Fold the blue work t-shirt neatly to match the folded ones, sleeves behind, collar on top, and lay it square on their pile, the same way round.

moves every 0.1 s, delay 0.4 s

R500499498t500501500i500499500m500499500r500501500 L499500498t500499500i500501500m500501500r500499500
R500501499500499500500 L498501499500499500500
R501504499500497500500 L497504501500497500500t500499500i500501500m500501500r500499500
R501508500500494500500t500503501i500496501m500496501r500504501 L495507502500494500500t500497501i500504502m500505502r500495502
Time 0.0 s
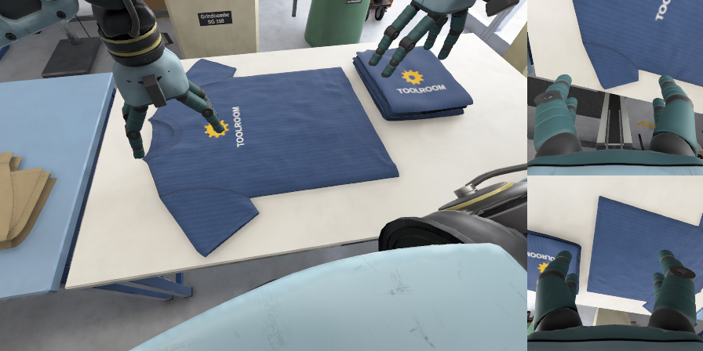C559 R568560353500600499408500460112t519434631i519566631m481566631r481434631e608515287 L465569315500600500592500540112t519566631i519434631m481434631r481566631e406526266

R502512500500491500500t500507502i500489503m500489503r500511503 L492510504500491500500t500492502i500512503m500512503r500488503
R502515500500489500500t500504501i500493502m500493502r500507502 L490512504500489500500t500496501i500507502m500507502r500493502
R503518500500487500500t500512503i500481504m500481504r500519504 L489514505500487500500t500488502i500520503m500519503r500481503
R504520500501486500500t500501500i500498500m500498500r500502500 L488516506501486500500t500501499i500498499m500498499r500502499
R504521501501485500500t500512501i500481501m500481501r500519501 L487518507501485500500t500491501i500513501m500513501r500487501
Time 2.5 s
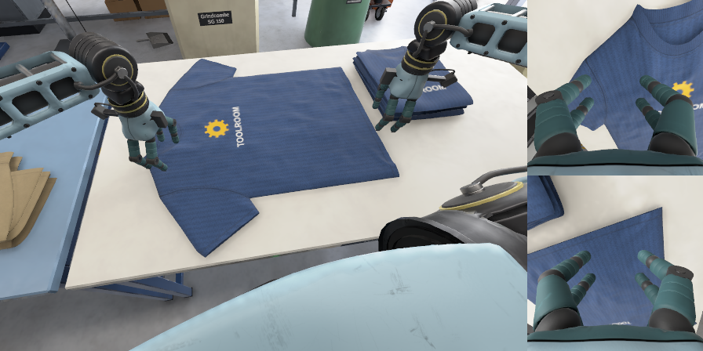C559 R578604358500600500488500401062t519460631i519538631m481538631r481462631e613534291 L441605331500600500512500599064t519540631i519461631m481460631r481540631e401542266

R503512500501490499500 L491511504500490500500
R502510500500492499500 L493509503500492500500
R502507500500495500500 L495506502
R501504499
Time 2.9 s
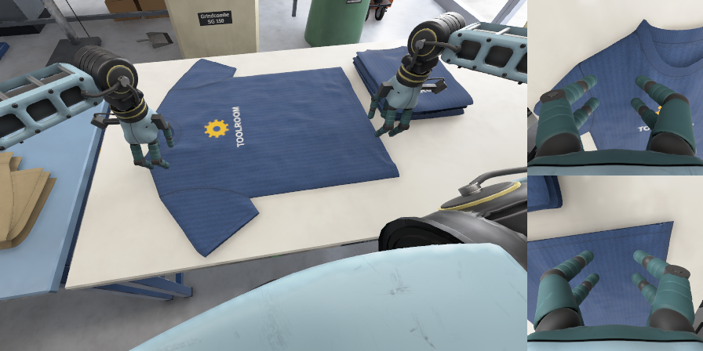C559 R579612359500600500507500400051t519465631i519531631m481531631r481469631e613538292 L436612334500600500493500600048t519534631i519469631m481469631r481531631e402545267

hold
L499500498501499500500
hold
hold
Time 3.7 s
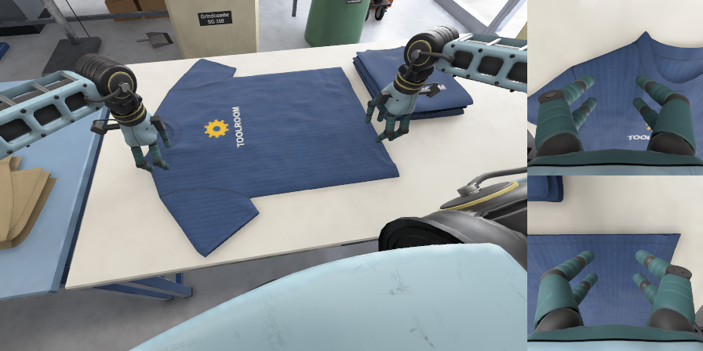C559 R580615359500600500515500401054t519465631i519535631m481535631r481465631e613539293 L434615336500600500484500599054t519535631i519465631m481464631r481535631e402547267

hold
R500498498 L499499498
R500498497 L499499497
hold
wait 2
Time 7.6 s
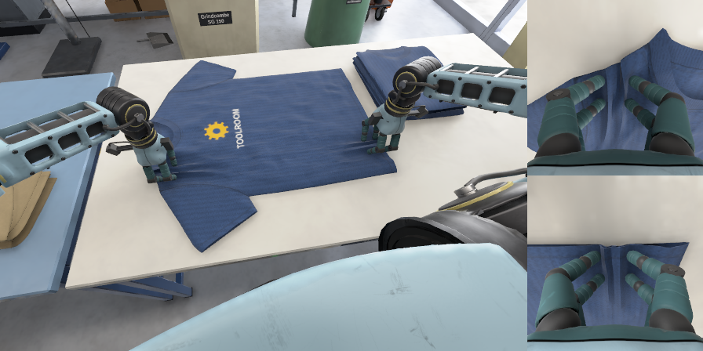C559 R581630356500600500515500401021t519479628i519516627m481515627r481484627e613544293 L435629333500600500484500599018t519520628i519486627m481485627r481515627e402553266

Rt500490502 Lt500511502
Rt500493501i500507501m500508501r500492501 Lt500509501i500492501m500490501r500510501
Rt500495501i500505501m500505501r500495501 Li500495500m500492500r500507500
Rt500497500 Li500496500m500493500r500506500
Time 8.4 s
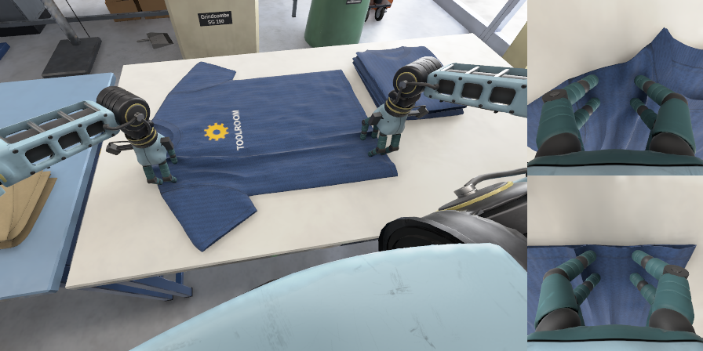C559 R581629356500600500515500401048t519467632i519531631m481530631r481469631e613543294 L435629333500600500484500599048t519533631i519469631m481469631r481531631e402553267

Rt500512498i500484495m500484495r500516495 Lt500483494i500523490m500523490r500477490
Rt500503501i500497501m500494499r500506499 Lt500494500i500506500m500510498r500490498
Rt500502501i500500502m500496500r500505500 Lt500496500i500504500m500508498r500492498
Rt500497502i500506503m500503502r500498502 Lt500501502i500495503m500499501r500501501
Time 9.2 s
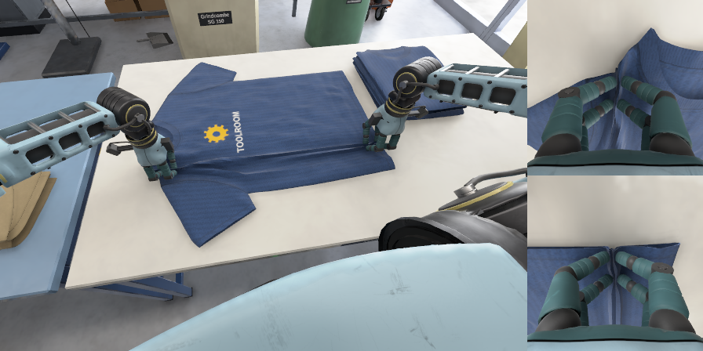C559 R581629356500600500515500401007t519486628i519508627m481511628r481489628e613543293 L435629333500600500484500599004t519514628i519494626m481491627r481509627e402553267

Ri500506501m500507501r500493501 Lt500506501i500494501m500491501r500510501
Rm500505501r500495501 Lm500493501
Rt500504499i500494499m500494499r500506499 Lt500496499i500506499m500505499r500494499
Rt500516495i500477492m500476492r500524492 Lt500485495i500522493m500523493r500477493
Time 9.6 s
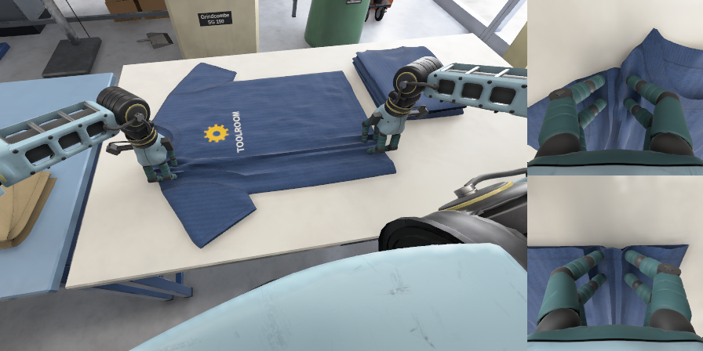C559 R581629356500600500515500401031t519476631i519522631m481524631r481476631e613543294 L435629333500600500484500599032t519524631i519476631m481477631r481523631e402553267

Rt500526490i500463482m500462482r500538482 Lt500475490i500536483m500537483r500463483
Rt500525489i500465479m500465480r500535480 Lt500475489i500535480m500536480r500463480
Rt500513495i500481490m500480490r500520490 Lt500486496i500518491m500519491r500480491
Rt500511496i500484492m500482492r500518492 Lt500489497i500516493m500517493r500483493
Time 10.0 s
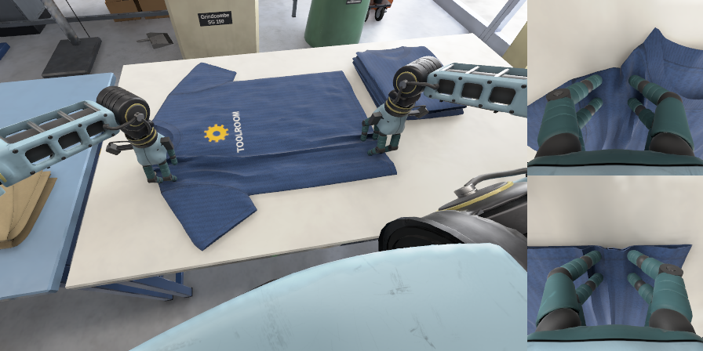C559 R581629356500600500515500401030t519476631i519522631m481524631r481476631e613544294 L435629333500600500484500599031t519524631i519477631m481476631r481525631e402553267

Rt500504500i500494499m500493498r500507498 Lt500497500i500506499m500506499r500493499
Rt500494503i500506504m500505503r500495503 Lt500507503i500490504m500491504r500509504
Rt500500501i500498501m500497500r500503500 Lt500508504i500489505m500489505r500511505
Rt500506498i500489496m500488496r500512496 Lt500505503i500495503m500495503r500505503
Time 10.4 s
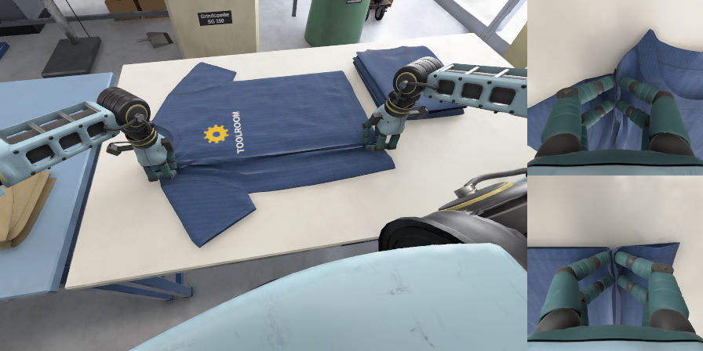C559 R581630356500600500515500401003t518488627i519507626m481510627r481490627e613543293 L435630333500600500484500599003t519511627i519492627m481491627r481509627e402553266

Rt500515494i500479489m500478489r500522489 Lt500495498i500509497m500509497r500491497
Ri500480489m500479489r500522489 Lt500487495i500520492m500519492r500480492
Rt500512495i500483491m500482491r500519491 Li500518492m500518492r500482492
Rt500510497i500486493m500484493r500516493 Lt500494498i500510496m500510496r500490496
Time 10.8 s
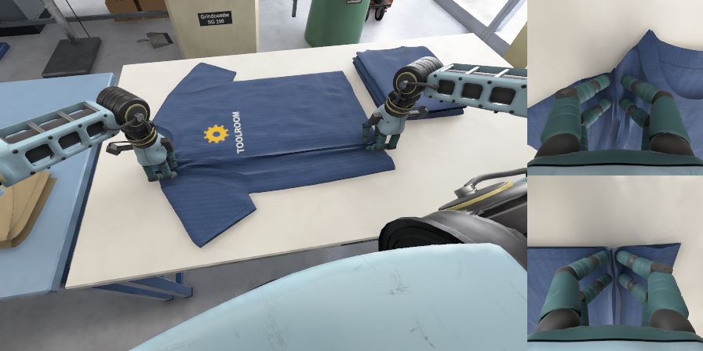C559 R581629356500600500515500401007t518486629i519509629m481511629r481489629e613543294 L435629333500600500484500599015t519516631i519485631m481485630r481515631e402553267

Rt500516493i500477486m500475486r500525486 Lt500490496i500516492m500517492r500483492
Rt500519490i500473482m500471482r500529482 Lt500487495i500519490m500520490r500480490
Rt500523487i500468477m500467477r500534476 Lt500480490i500529481m500529481r500470481
Ri500467476m500466476r500535475 Lt500477487i500533476m500533476r500466475
Rt500523487 Lt500477486i500534475m500534475
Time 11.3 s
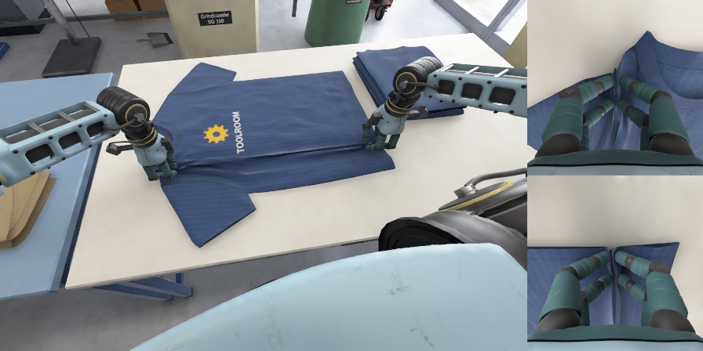C559 R581629356500600500515500401003t518488629i519507628m481510629r481490629e613543293 L435629333500600500484500599004t519511629i519492629m481491629r481509629e402553267

Rm500466475 Lr500465474
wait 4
R500497499 L499498499
R500494500501500500500 L499495499
R499490500 L499491500501500500500
R499487501 L499488501
R499484501502500500500 L499485501502500501500
R500482502 L499483502e501489502
R499481502502500500500 L499482502502500501500
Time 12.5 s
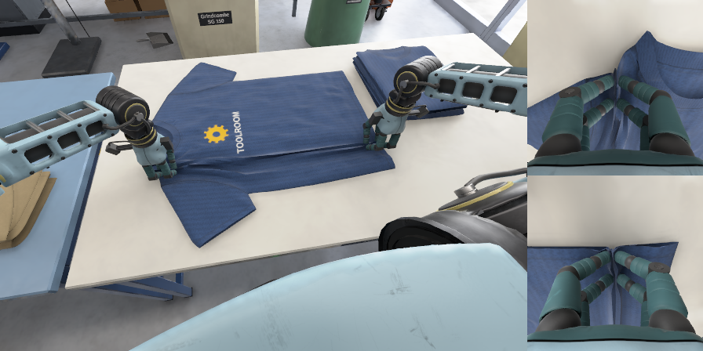C559 R581629356500600500515500401002t518488629i519507628m481509629r481491629e613543293 L435629333500600500484500599002t519510629i519492629m481492629r481508629e402553266

R499480503502500500500 L499480503502500500500
R499479504503500500500 L499479504503500500500
R499477506504500501500 L498477506504500500500
R498474509505500501500 L498474509505500501500
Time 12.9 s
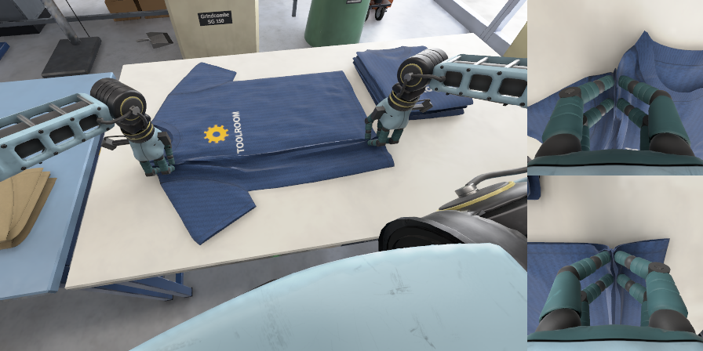C559 R581624357500600502515502401002t518488629i519507628m481509629r481491629e613540293 L434624334499600502484498599002t519510629i519492629m481492629r481508629e401551266

R498471511505500501500 L498471512505500501500
R497469513506500501500 L497469514506500501500
R498468514506500501500 L497469515506500501500
R497469515506500501500 L497470515507500501500
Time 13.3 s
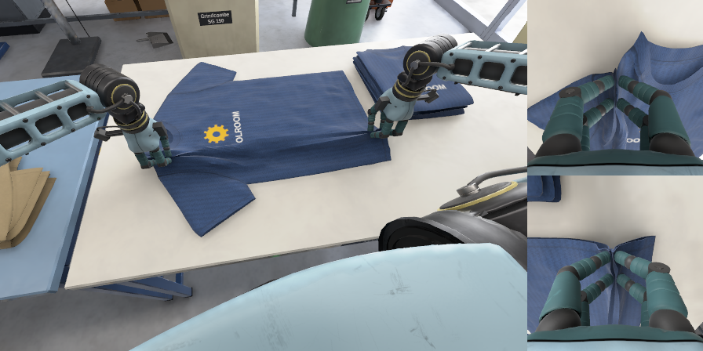C559 R580616360499600506515506401002t518488629i519506628m481509629r481491629e613535291 L434616336499600506484494599002t519510629i519492629m481492629r481509629e401546266

R498471513506500501500 L497472513506500501500
R498476511505500501500 L497476511505500501500
R498481508504500500500 L498481508504500501500
R498488505503500500500 L499488505
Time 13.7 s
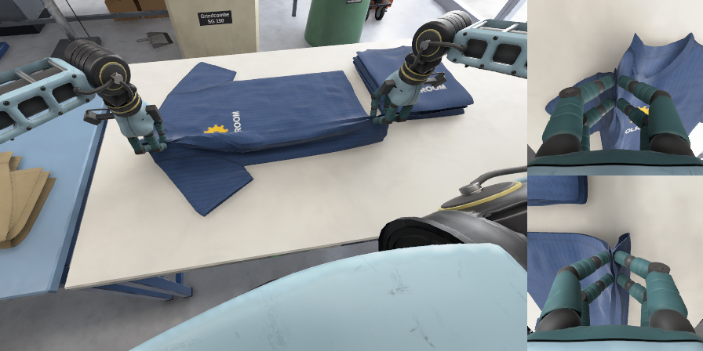C559 R580608364498599511515511402002t518488629i519506628m481509629r481490629e613534291 L433608341498599511484489598002t519510629i519492629m481492629r481509629e401543266

hold
hold
hold
R500499498
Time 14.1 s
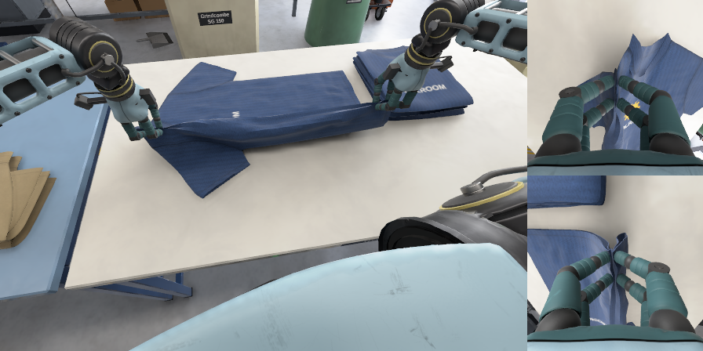C559 R579601368498599516515516402002t518488629i519506628m481509629r481490629e613533290 L433601345497599516484484597002t519510629i519492629m481492629r481509629e402540266

hold
hold
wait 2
R500496500501500500500 L499496500501500500500
R499492503 L498493503502500500500
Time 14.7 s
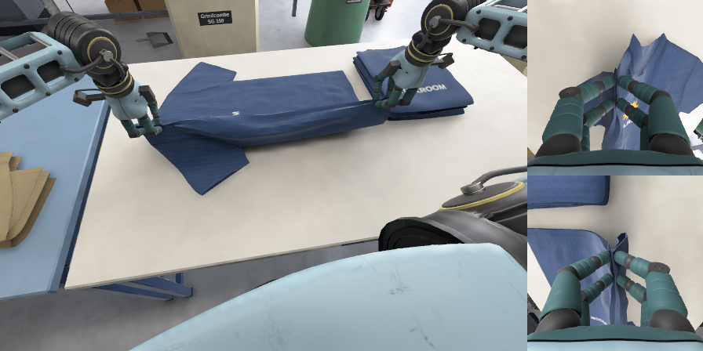C559 R579600369498598517515517403002t518488629i519506628m481509629r481490629e613533290 L433600345497599517484483597002t519510629i519492628m481492629r481509629e402539266

R499488507503500501500 L497488507503500500500
R498485509504500501500 L497485509504501500500
R499481512505500501500t500524486 L497482512505501501500
R498478513505500501500 L497479513506500501500
R497475515506499501500 L496476515506500501500
R497474516507500501500e499532512 L496474517507500501500
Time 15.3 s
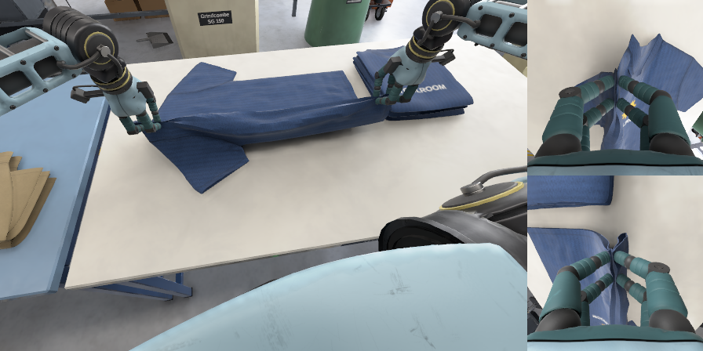C559 R579598370497598519515519403002t518488629i519506628m481509629r481490629e613534291 L432598347497598519484481597002t519510629i519492628m481492629r481509629e402539267

R497473517507500500500m500467476e495544514 L496473518507500501500
R497472518507500501500 L496472518507500501500
R498472519507500501500 L496472519507500501500
R497472519507500501500 L495472519507500501500
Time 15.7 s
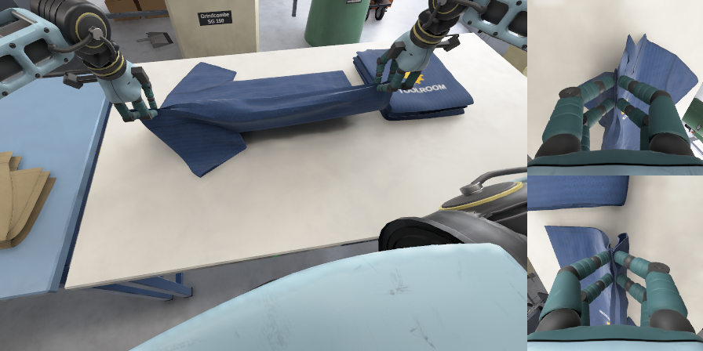C559 R578591375496597524515524404002t518488629i519506628m481508629r481490629e613536292 L431591352496597524485475596002t519511629i519492628m481492629r481509629e404537267

R496472518507500500500 L496472518507500501500
R496473517507500500500r500536474 L495473517507500501500
R497474516507500500500 L496474516507500501500i500533476
R497476515507500501500 L496476515507500501500
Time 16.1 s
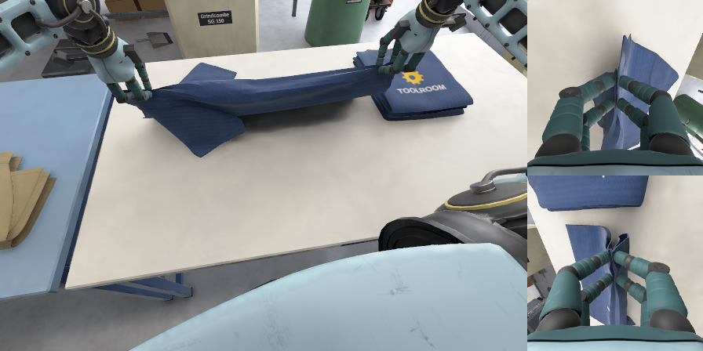C559 R577583382495595531515531406002t518488629i519506628m481508628r481490630e611550296 L430583358495595531485469594002t519511629i519493628m481492629r481509629e406534268

R498478513506500501500 L497479513506500501500
R498481511505500501500 L497482511505500501500
R498484509504500500500 L497485509504500501500
R499488507503500500500 L498488506503500501500
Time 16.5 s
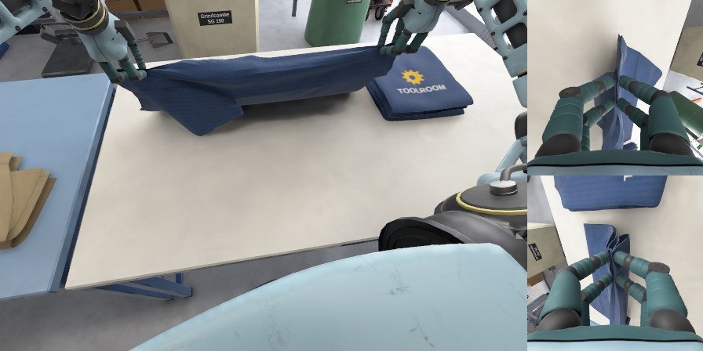C559 R576574388494593537515538409002t518488629i519506628m481508628r481490630e606556302 L429574365494593538485462591002t519511629i519493628m481492629r481509629e410532270

R499492504 L499492503
R500495501502501500500
L499498499
hold
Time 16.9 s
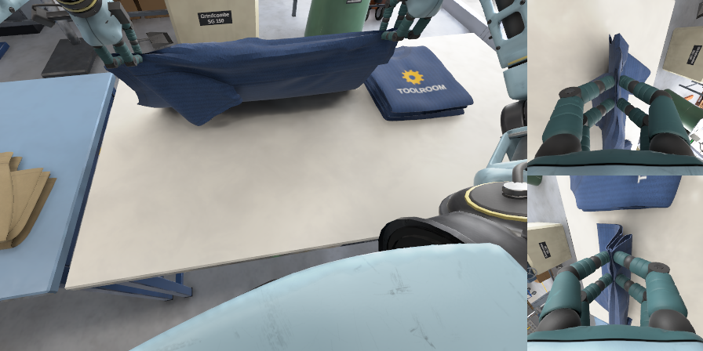C559 R576569392493591542515542411002t518488629i519505628m481508628r481490630e603557306 L428569369494591542486457589002t519511629i519493628m481492629r481509629e413530271

L499499498501500500500
hold
R499499498
hold
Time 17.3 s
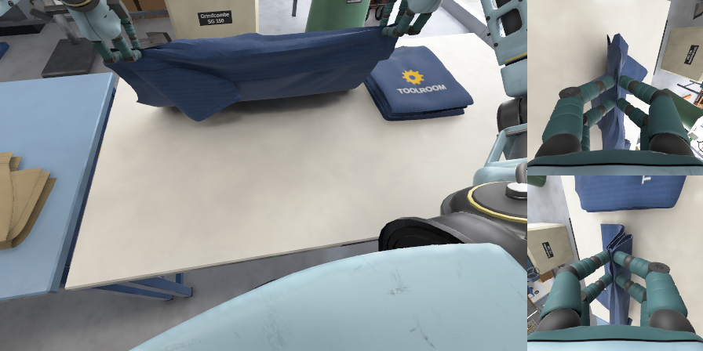C559 R576568393493590543514544411002t518488629i519505628m481507628r481489630e602557307 L428568370493590543486457589002t519511629i519493628m481492629r481509629e414530272

hold
hold
hold
hold
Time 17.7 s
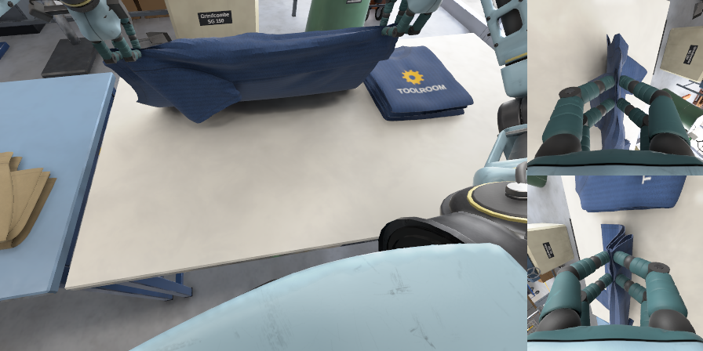C559 R576568393493590544514544411002t518488629i519505628m481507628r481489630e602557307 L428568370493590543486456589002t519511629i519493628m481492629r481509629e414530272

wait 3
R500501496 L500502496
R500504494 L500505494
R501508492 L500509492
R502511490501500500500 L500511490501500500500
R502514488 L501513488
R502515486 L501515486501500500500
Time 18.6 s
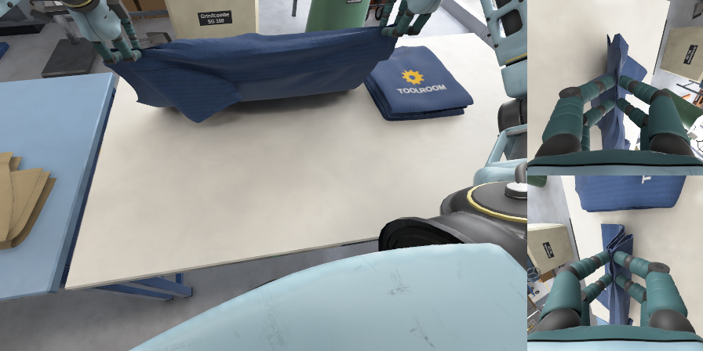C559 R576568393493590544514544411002t518488629i519505628m481507628r481489630e602557307 L428568370493590543486456589002t519511629i519493628m481492629r481509629e413530271

R502515485e517485479 L502515485501500500500
R501515484501499500500 L502515484
R500513484 L502514483501500500500
R500512482501499500500 L502513482
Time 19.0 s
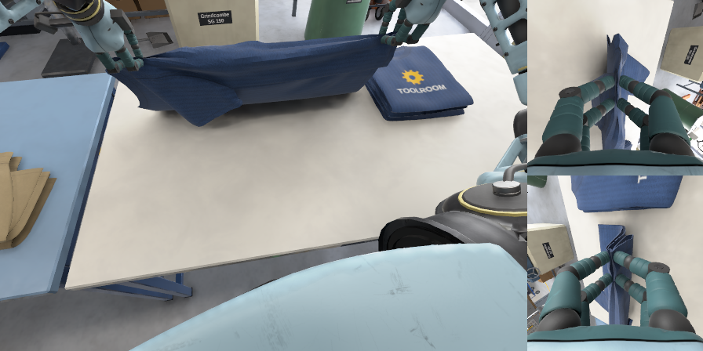C559 R576572390494589544514545412002t518488629i519505628m481507628r481489630e606556303 L428572367493590544486455588002t519511629i519493628m481492629r481509629e410531270

R501511479e506441473 L502512480501500500500
R503511477501500501500e504460475 L502512479501500500500
R505511476 L503511478
R505511476 L503511477
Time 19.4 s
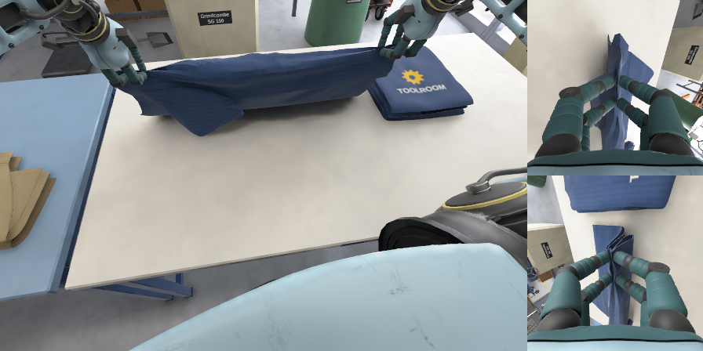C559 R576577387494589545515546412002t518487629i519505628m481507628r481489630e612546295 L429577363493589545486454588002t519511629i519493628m481492629r481509629e405532267

R505511476501500501500 L503512476501500500500
R504512476 L503513476
R503513476 L503514477
R503514477 L503515478501500500500e490500489
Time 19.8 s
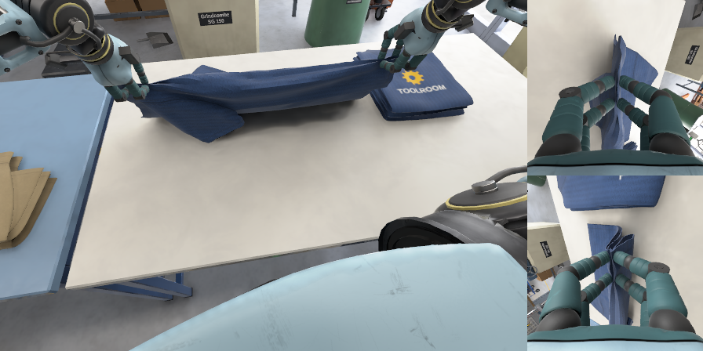C559 R577580380493588546515547413002t518487629i519505628m481507628r481489630e614529286 L430581357493588546486453587002t519511629i519493628m481492629r481509629e400533263

R503515478501500500500 L502516478e490501489
R503517478 L502517478501500500500
R503518478502500501500 L503517478501500500500
R503518478 L503519478501500501500
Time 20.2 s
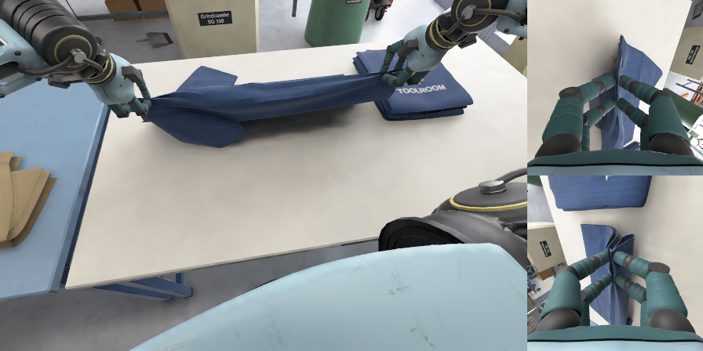C559 R578585373493588547515548413002t518487629i519505627m481507628r481489630e614523279 L431585350493588547486452587002t519511629i519493628m481492629r481509629e395534259

R503518479 L503519479502500501500
R503519479501500500500 L502519479
R503519479502500500500 L503519479502501500500
R503518479 L502519478
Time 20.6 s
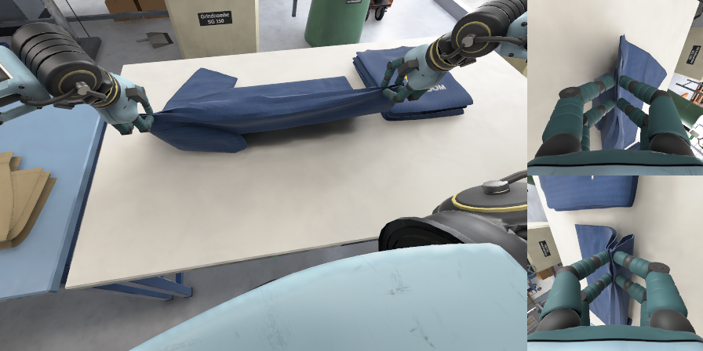C559 R579590367492587548514549414002t518487629i519505627m481507628r481489630e614519274 L432590343492587548486451586002t519511629i519493628m481493629r481509629e392534255

R502518478502500500500 L503519478502500500500
R502517478 L503518478
R502516479501500500500 L503517479502500500500
R503515479501500501500 L503516479
